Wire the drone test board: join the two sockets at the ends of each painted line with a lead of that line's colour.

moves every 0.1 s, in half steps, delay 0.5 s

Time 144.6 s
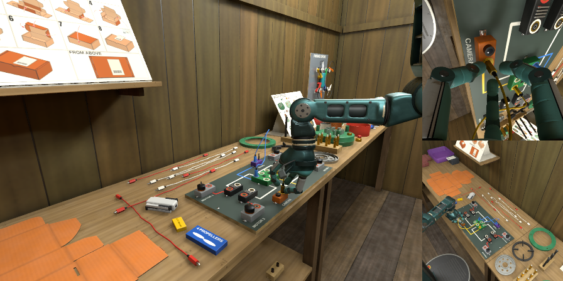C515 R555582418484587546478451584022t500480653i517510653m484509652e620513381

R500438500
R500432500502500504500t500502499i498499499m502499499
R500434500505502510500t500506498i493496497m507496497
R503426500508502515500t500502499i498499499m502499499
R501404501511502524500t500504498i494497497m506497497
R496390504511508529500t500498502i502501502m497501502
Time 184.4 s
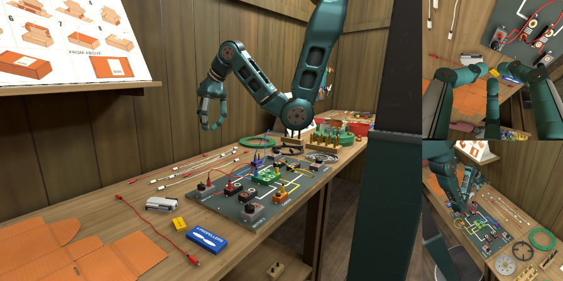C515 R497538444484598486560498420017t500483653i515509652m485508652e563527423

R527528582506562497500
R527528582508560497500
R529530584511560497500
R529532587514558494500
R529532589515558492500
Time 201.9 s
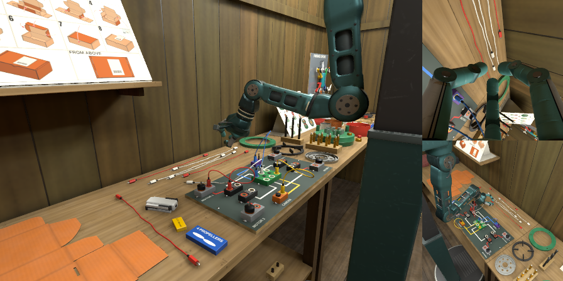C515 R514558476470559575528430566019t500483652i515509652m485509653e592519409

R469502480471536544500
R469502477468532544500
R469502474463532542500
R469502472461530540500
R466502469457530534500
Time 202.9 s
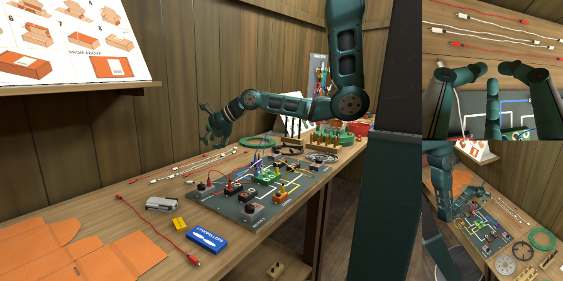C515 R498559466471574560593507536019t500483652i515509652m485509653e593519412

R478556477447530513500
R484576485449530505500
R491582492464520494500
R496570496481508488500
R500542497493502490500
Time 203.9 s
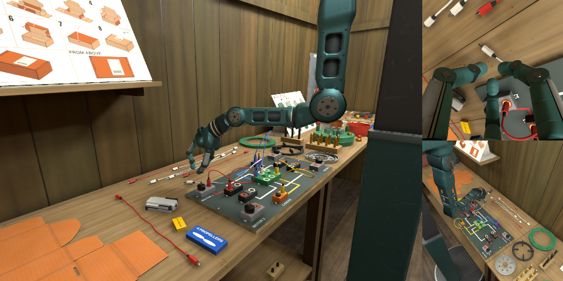C515 R486581453468594510590534474019t500483652i515509652m485509653e581521417

R465558517500502500500
R485538508
R497520500
R500510500
R497506500
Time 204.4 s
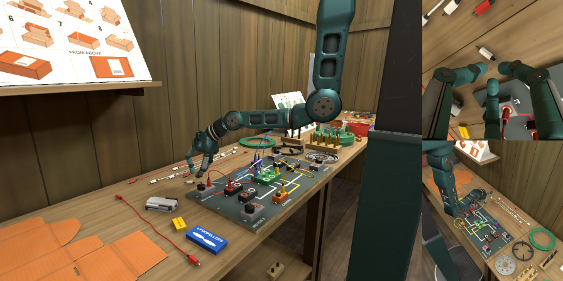C515 R484586454468594509591533474019t500483652i515509652m485509653e579521418

R493508502
R489508503
R489508503i498499500m503499500
R490506502i496498500m504498500
R493506502m499500500
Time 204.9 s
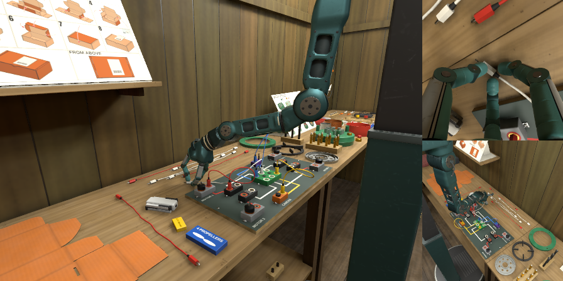C515 R480593456468594510590534473019t500483652i515509652m485509653e571521421

R494506500t500505498i494497497m506496497
R494506500t500506497i493496496m508495496
Rt500507497i492495495m509494495
R497500500i491495495m510494495
R500494500t500507497i490494494m511494494
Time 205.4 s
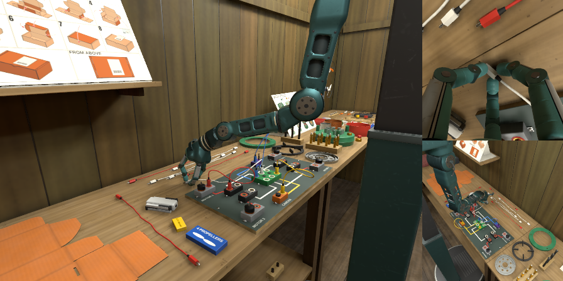C515 R478593456468594510590534473015t500483652i513508652m487507652e569520422

R500488500t500508497i489494494m512493494
R500476500i489493493m512493493
R500462500t500507497i487493493m513492492
R501454499i486492492m515491491
R503456500t500507496i485492491
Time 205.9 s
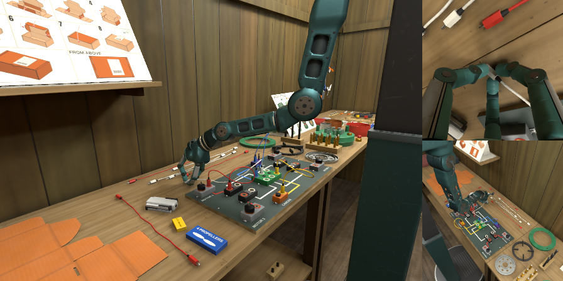C515 R477593457468594510590534473012t500485651i512507652m488507652e568520423

R500472500t500508496i484491491m517491490
R499488501t500509496i483491490m518490489
Rt500509495i482490489m519490488
Rt500510495i481490488m520489487
Ri480490487m521489486
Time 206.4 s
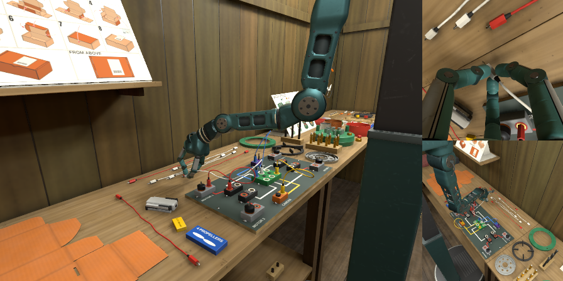C515 R477585456468594510590533473009t500488650i511507651m489507651e570520422

Rt500511494i479489486m522488485
R500486500i478489485m522488485
R500466500500498497500t500512493i477488484m523488483
R500442500500496492500t500513493i476488484m524487483
R500424500498494485500i475488483m525487482
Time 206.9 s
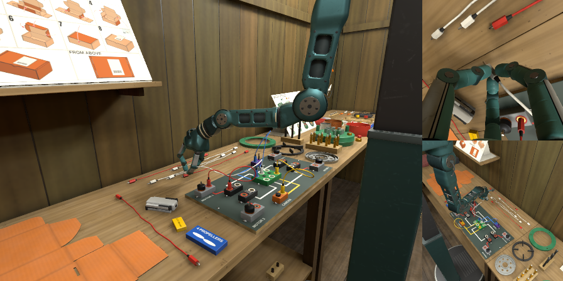C515 R477582457468594510590533473008t500489650i511506651m489506651e571521421

R501416499499492480500t500514492i474487482m526487481
R506416497498490476500i473487481m527486480
R518420489498490473500t500515491i473487480m528486479
R532424483498490473500t500516490i472486479m529485478
R551432474499488472500i471486478m529485477
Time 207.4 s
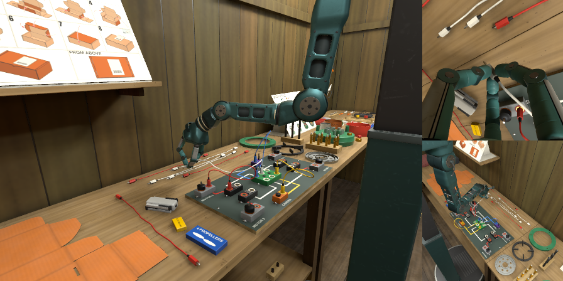C515 R477574457472595509592530474007t500489650i511506651m489506651e571521421

R569442466497488470500t500517490i470486477m530485476
R582454459497488468500t500517489i469485476m531484475
R590468453496488466500t500518489i469485475m532484474
R594482451496488466500t500519488i468485474m533484473
R596496452497488468500i467484473m533483472
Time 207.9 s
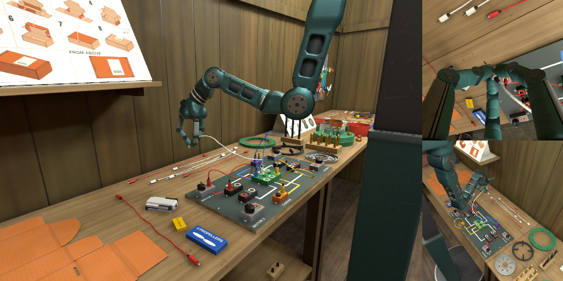C515 R482554454491599506598509482007t500490649i511506651m489506651e563519424

R587518455497486465500t500520487i466484471m534483470
R573544462496486463500i466484471m535483470
R549572474496486463500t500521486i465483469m536482468
R524596486497486465500i464483468m536482467
R505608494499490475500t500522485i464483467m537482466
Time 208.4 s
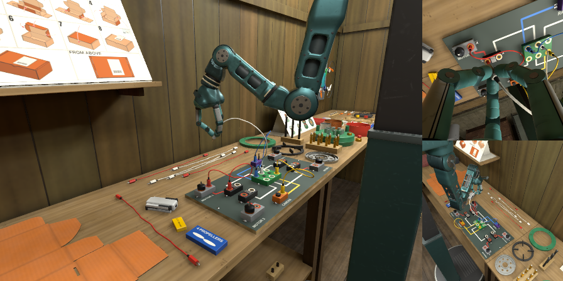C515 R505544443518598505598483493006t500490649i511506651m490506651e565520423

R499612499498494485500i463483466m537482465
R500596500500496494500i463483466m538482465
R500574500i463483467m538482465
R500546500t500525482i465480468m535480467
R500520500
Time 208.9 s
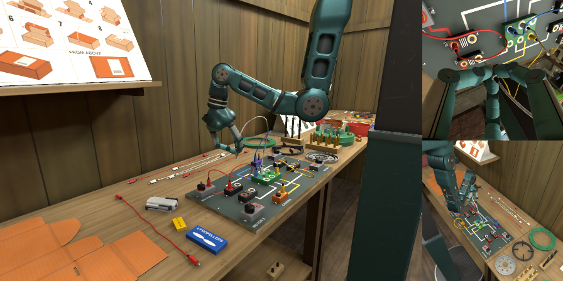C515 R519560436546589506588454505006t500490649i510506650m490506651e570520420

hold
hold
hold
hold
R500500500496502496500
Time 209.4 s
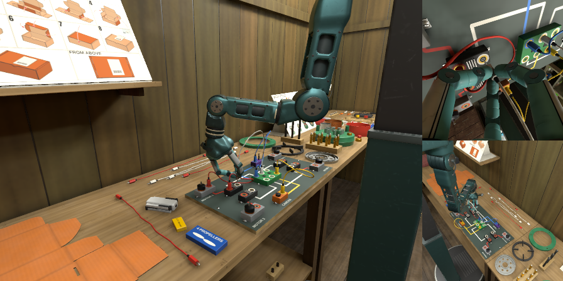C515 R519579436550586507586449507006t500491649i510506650m490506651e570520420

R499502501494504492500
R497504503495504493500
R499506501
R500508500
R501510499
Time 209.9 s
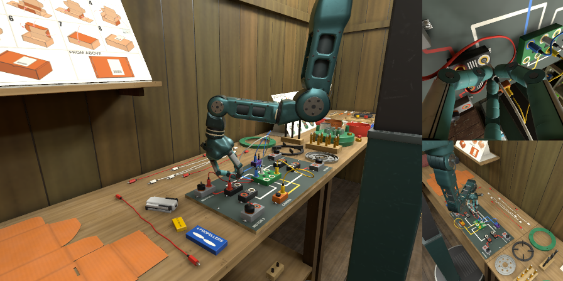C515 R519580436550586507586450507006t500491649i510506650m490506651e571521420

hold
hold
hold
hold
hold
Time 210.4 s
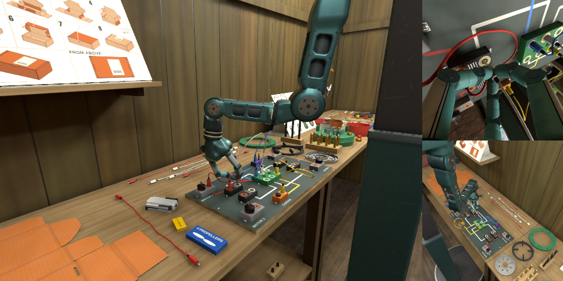C515 R519581436553585504584447507006t500491649i510506650m490506651e568520421

R501504501
R501510501
R501512501
R500514500
R503518500
R503516500
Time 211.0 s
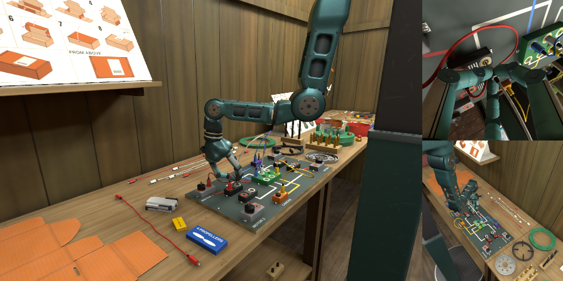C515 R519581436553585504584447507006t500491649i510506650m490506651e568520421

R504520501
R506522500
R508524500
R510522501
Rt500522485
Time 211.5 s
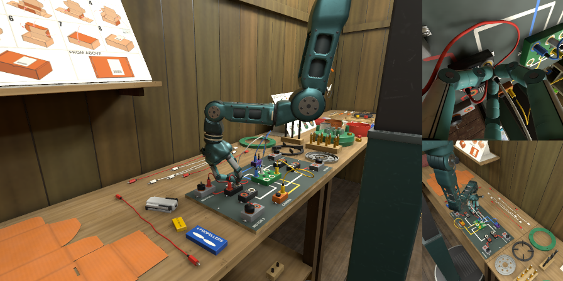C515 R519583436553585504585447507005t500491648i510506650m490506650e568520421

hold
hold
hold
R504510501
R500502500
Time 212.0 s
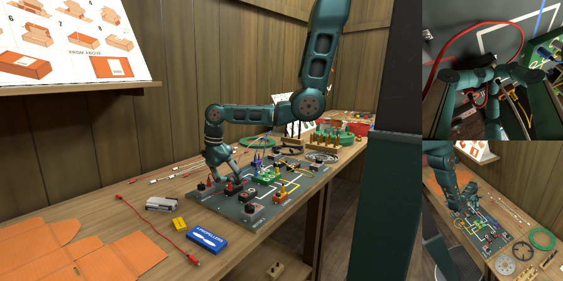C515 R519585436552585504585448507004t500493647i510506650m490506650e568520421

R500500500
R500498500t500522485m535480468
Rt500515491i473484478m528484478
R500498500t500501500i490494494m510494494
Rt500491504i504502501m496502501
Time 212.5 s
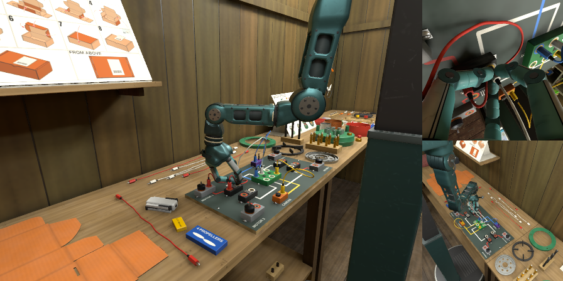C515 R519585436552585504585447507005t500493647i510506650m490506650e568520421

Rt500489505i506503502m494503502
Rt500489505i506503502m494503502
Rt500492503i504502501
Rt500491503i501501500m499501500
R499500501
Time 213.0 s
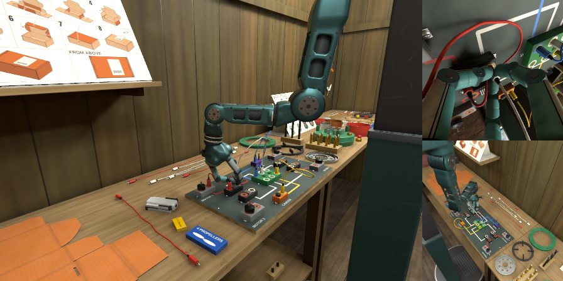C515 R519585436553585504585447507007t500490649i511506651m489506651e568520421

R497498500t500491503
R497494500t500491503
R497488500
R500486500
R500490500
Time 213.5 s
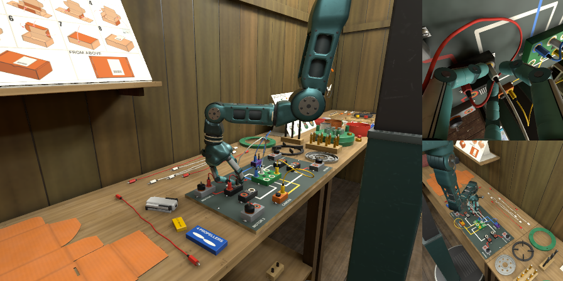C515 R519584436553585504584447507020t500484651i517510653m483510653e568520421

Rt500500501
Rt500501500
Rt500503499
R500498500t500503499
R500482500t500503499
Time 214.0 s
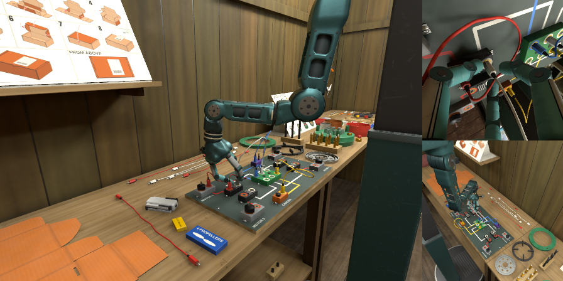C515 R519582436553585504584447507026t500475654i517510652m484509652e568520421

R500462500t500503499
R500442500
R500434500501500501500t500503499i498499500m501499500
R500434500503494508500t500505498i496498498m504497498
R501438499506488517500t500502500i499499500m501499500
R503428497512476525500
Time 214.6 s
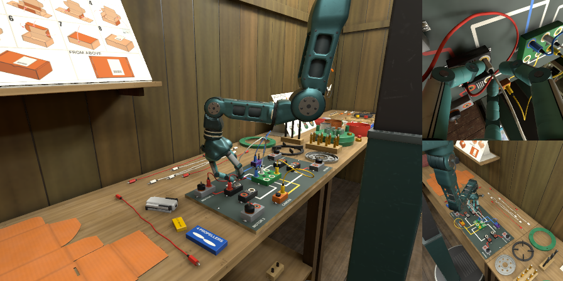C515 R519579436553585504585447507023t500479654i517510652m484509652e568520421

R503418497518464530500
R504430498522454526500
R504452498523448516500
R501466499524444509500
R500472500524444506500
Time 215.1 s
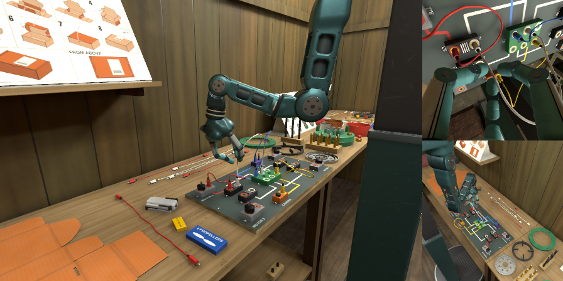C515 R519563436545589509588454510017t500483652i515508652m486508652e570520420

R501476501526444505500
R504478501527444503500
R506478503528444499500
R504478504530444497500
R503480508530446497500
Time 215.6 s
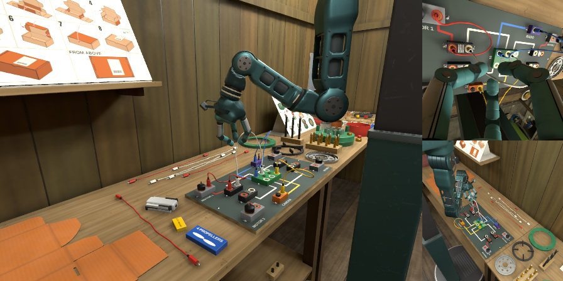C515 R519548436517590541584465541018t500483653i515509652m485509652e581521419

R503482511531446496500
R505484513531448493500
R505486515532448492500
R505488521536452487500
R505492527538454483500
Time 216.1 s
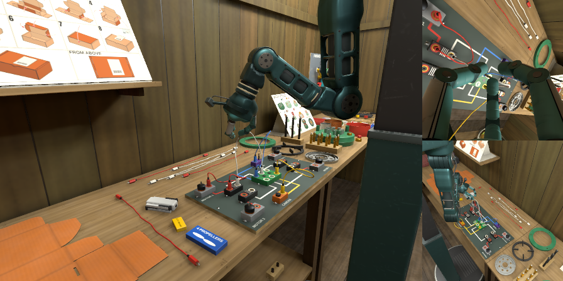C515 R519542438490577563557452567018t500483653i515509652m485509652e592519421

R504494534537458474500
R503498541538464467500
R503500547538468462500
R503502549535470459500
R505504554532470456500
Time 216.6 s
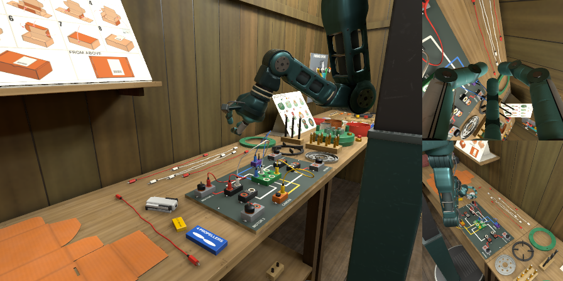C515 R519538442463558573520429567018t500483653i515509652m485509652e603517424

R507504558528470455500
R508504559524472454500
R508506559522474452500
R507506558518474454500
R508504556515472454500
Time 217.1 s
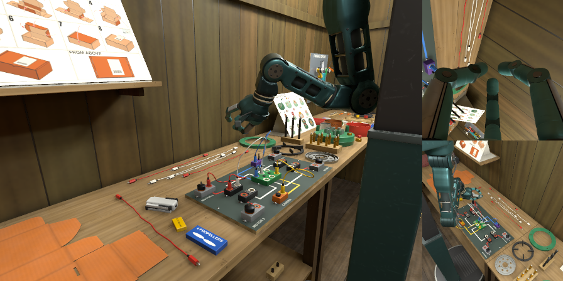C515 R520537454456547576477412541018t500483653i515509652m485509652e604516421

R509504558512470457500
R511506556514466458500
R515506557518462460500
R516506559521460460500
R516508559522460458500
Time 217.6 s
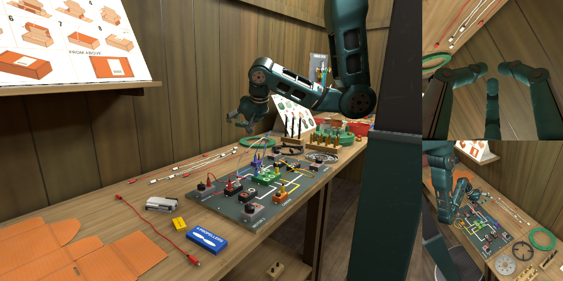C515 R522539469456550575436424514018t500483653i515509652m485509652e598518415

R516510559524460457500
R515514560521462454500
R514518562518468451500
R511522565511474447500
R508528568502480442500
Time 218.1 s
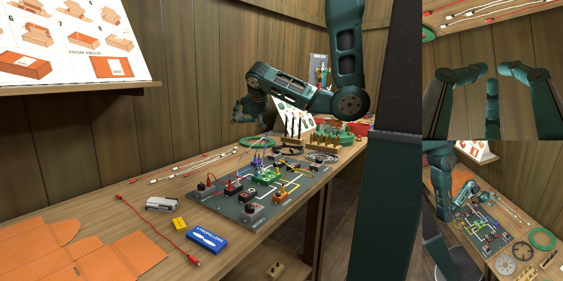C515 R526540484453556568414452480018t500483653i515509652m485509652e593519411

R508530570495484441500
R507534572489486441500
R507536572484488441500
R507538575481490441500
R509542576475492444500
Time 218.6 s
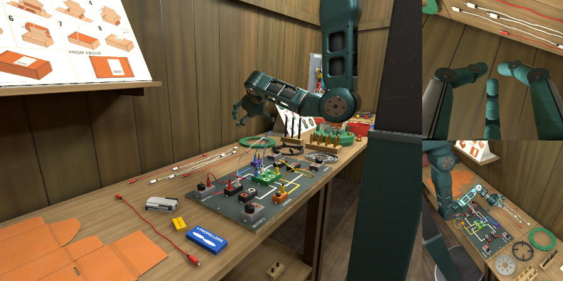C515 R530545500460567563413495450018t500483653i515509652m485509652e587520411

R510544580470494447500
R510542580467496456500
R512540576469498466500
R511534562475500480500
R510526545484500491500
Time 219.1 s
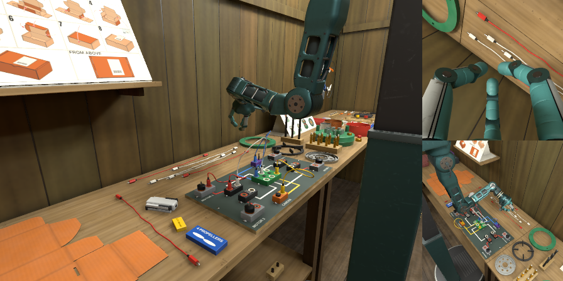C515 R533555518494587550427530439018t500483653i515509652m485509652e569520428

R507516522493500499500
hold
hold
hold
hold
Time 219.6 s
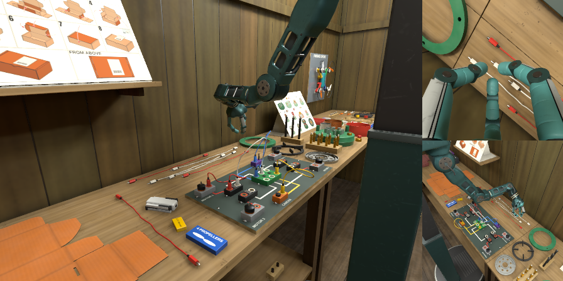C515 R536565536521594526439534428018t500483653i515509652m485509652e552509454

hold
R500504500
R500516500e500518500
R500534500e500536500
R500550500e499546501
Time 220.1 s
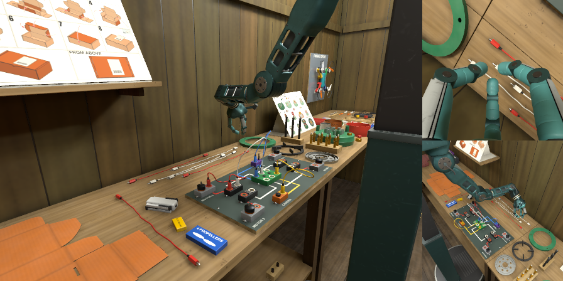C515 R537566538521595525439533428018t500483653i515509652m485509652e551507457

R500554500e499544501
R499550501e499542501
R500540500e500544500
R500524500e501542499
hold
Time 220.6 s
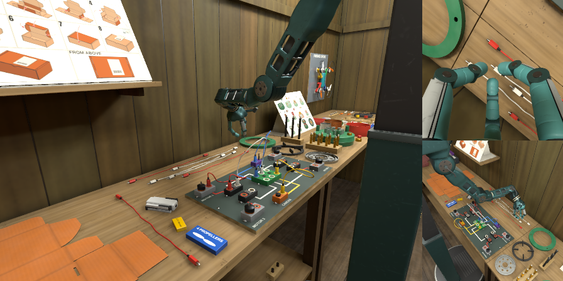C515 R537571538521595525439533428018t500483653i515509652m485509652e551510457

R500500500
hold
hold
hold
R520532511500510500500
